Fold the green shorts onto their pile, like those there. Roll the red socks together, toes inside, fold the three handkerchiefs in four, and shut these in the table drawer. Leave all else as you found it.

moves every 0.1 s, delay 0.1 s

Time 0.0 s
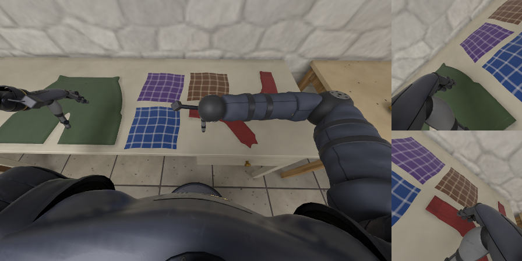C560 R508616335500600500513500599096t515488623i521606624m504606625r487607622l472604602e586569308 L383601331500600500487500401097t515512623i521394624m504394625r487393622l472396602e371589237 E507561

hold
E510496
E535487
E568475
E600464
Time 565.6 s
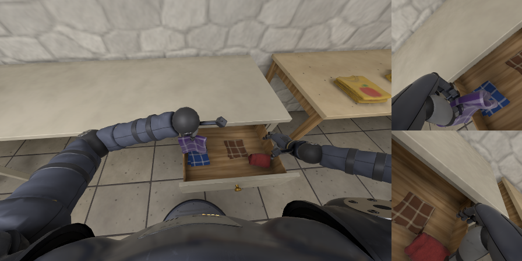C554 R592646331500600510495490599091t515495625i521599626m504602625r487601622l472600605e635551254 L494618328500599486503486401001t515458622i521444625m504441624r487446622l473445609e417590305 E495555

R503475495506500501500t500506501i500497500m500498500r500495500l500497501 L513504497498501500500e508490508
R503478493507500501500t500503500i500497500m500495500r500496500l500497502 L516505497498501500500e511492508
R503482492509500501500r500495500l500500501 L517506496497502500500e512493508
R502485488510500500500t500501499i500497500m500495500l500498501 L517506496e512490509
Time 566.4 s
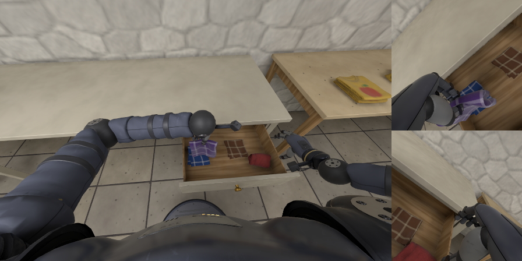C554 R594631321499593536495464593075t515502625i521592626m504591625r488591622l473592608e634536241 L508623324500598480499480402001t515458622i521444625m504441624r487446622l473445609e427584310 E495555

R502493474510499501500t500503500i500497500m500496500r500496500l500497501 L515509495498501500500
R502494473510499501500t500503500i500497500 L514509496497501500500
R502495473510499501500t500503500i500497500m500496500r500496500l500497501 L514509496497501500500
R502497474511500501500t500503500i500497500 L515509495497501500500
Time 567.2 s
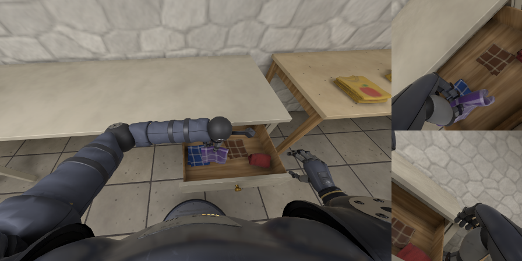C554 R595628299496578562495438578059t515509625i521584626m504581625r488582622l473584609e634535239 L520632320499596471496471404001t515458622i521444625m504441624r487446622l473445609e440588309 E495555

R496506474507499501500t500504500i500496500m500496500r500496500l500496500 L513511495497500500500e511498501
R495508475506500500500t500504500i500496500 L513511496497500499500e510496502
R494509475507500500500t500504500i500496500m500496500r500496500l500496500 L512511496497501499500
R493510476507499501500t500504500i500495500l500497500 L511513495497501500500
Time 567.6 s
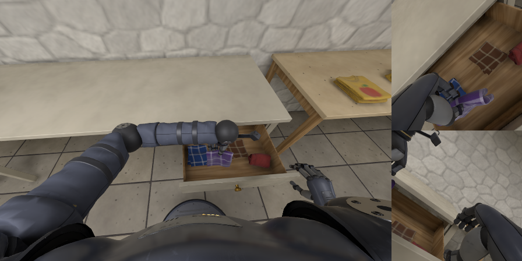C554 R593630287495571570495429571050t515513625i521580626m504577625r488577622l473579609e635546246 L526637317499594466496466406001t515458623i521444625m504441624r487446622l473445609e444588309 E495555

R492511477507499501500t500504500i500495500m500495500r500495500l500495500 L511514495497500500500
R491512478507500500500t500505500i500494500e496540515 L510514496497500500500
R489514480507500500500t500505500i500494500m500495500r500495500l500495500e494542509 L508515496497501500500
R487516484508500501500t500505500i500494500m500496500r500495500l500496500e492543504 L505516496496501500500
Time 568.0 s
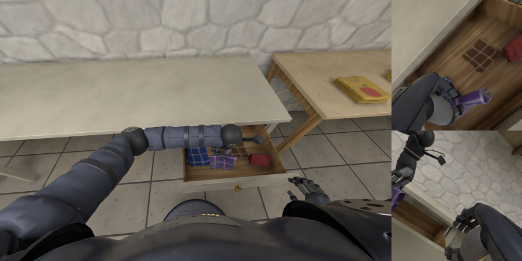C554 R589636278494563578495422563038t515519625i521572626m504571625r488572622l473574609e634563252 L530643315498592462495462408001t515458622i521444625m504441624r487446622l473445609e449591307 E495555

R485518490508500501500t500509500i500493500m500495500r500495500l500495500e490542501 L503517497496500500500
R484520495506500500500t500505500i500494500m500495500r500495500l500495500e490536498 L503517497495500500500
R484521498504500500500t500506500i500493500m500495500r500495500l500495500e490531495 L503518497495500500500
R484522500503500500500t500506500m500495500r500495500l500495500e490528494 L502518497495500500500
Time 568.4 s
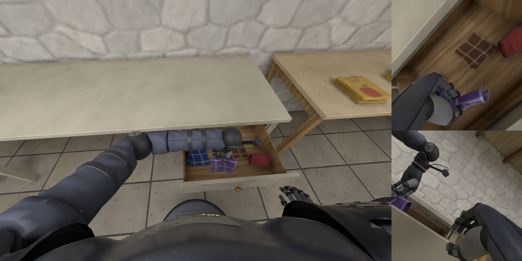C554 R582644275493555583496416555024t515526625i521564626m504565626r488565622l472567609e629579251 L532651314497589455495455411001t515458622i521444625m504441624r487446622l473445609e451594305 E495555

R485522501502500500500i500494500m500495500r500495500l500495500e490525493 L501518498495500500500
R485522502502500500500t500506500m500495500r500496500l500496500e490523492 L500517499496500500500
R485522503502500500500t500504499i500497499m500499499r500495500l500495500e489522491 L500518499496500500500
R485521505502500500500t500508498i500495498m500498499r500496500e489520491 L501518498496500500500
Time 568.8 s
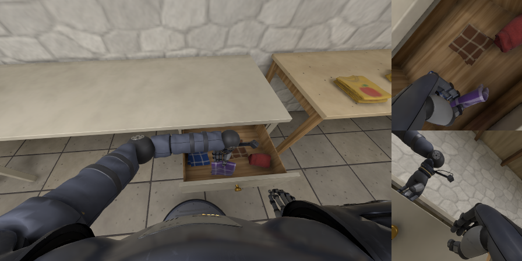C554 R576653277494551586496414551011t515533625i521558626m504560625r488560622l472561609e624590248 L532658313497586449495449414001t515458622i521444625m504441624r487446622l473445609e452597303 E495555

R487520506t500501500i500498500m499500500e489518491 L501517499496500500500
R492512504501500500500t500504499i500498500m500498500e493511494 L500510500
R497504501t500506498i500497499m500498499
Rt500501500i501500500m500497500
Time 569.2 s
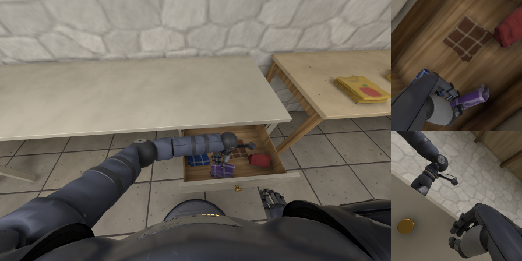C554 R572659278494550587496413549003t516539623i521555625m504558625r488557622l472559609e621595245 L532663312497584446495446416001t515458622i521444625m504441624r487446622l473445609e453599301 E495555

Rt500499500i500499500m500501500
Rt500503499i500498499m500499500 L500500500
Rt500499501i500501500m500499500
Rt500500501i500501500m500499500
Rt500503499i500498500m500499500
Rt501509497i500495499m500498499
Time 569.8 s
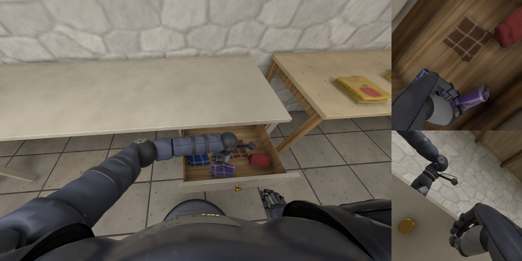C554 R572659278493550586496413550001t515540623i521554624m504557625r488557622l472559609e621595245 L532663312497584446495446416001t515458622i521444625m504441624r487446622l473445609e453599301 E495555

Rt500498501i500502501m500500501 L500500503
L501500509
Rm500501501 L502501513
L502502513
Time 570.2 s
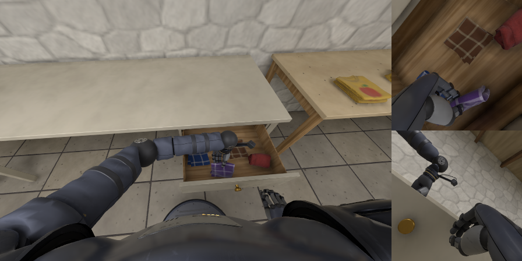C554 R572659278494550586496413550002t515539624i521556625m504557626r488557622l472559609e621595245 L533663315497584446495446416001t515458622i521444625m504441624r487446622l473445609e454598301 E495555

L501503513
L501503513
L501503513502500500500
L501503513505500500500
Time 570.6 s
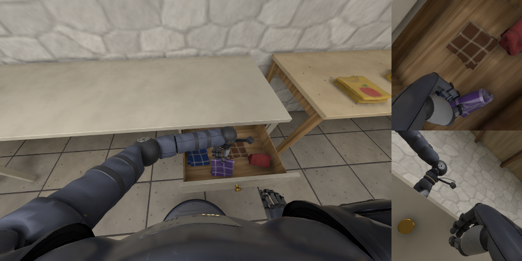C554 R572659278494550586496413550003t515538624i521556625m504556626r488557622l472559609e621595245 L534665321497585447495447416001t515458622i521444625m504441624r487446622l473445609e457597302 E495555

L501505512507500500500
L501506511507500500500
L500507510507500500500
L500507510507500499500
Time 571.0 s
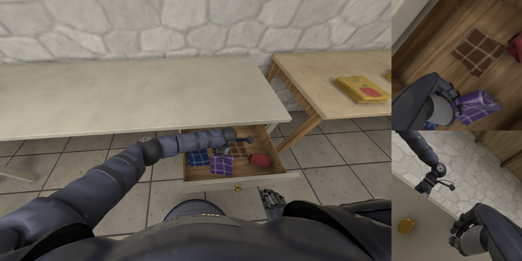C554 R572659278494550586496413550003t515538624i521556625m504556626r488557622l472559609e621595245 L534667327497589455495455411001t515458622i521444625m504441624r487446622l473445609e458597301 E495555

L500508509508500499500
L500509508509499499500
L501510507509500499500e500508494
L501510507510500500500e501510492
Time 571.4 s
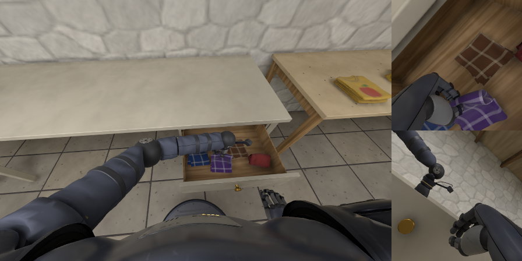C554 R572659278494550586496413550003t515538624i521556625m504556626r488557622l472559609e621595245 L534671331498594467495467406001t515458622i521444625m504441624r487446622l473445609e458599300 E495555

L500510507510500500500e500511492
L500511506510500499500e500512490
L500511506510500499500e500512489
L500512505510500499500
